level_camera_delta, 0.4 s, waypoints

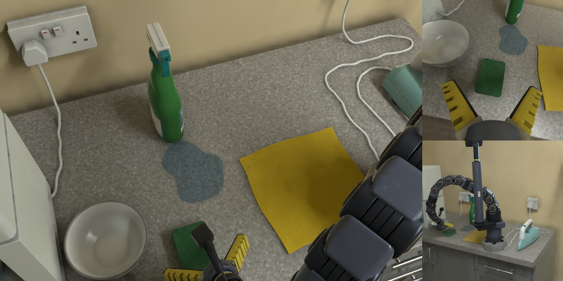R -8 718 253, -33 65 68, 90 0 44, 88. Camera 801, 0 83 55, 100 0 0

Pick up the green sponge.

R488532521500500500499
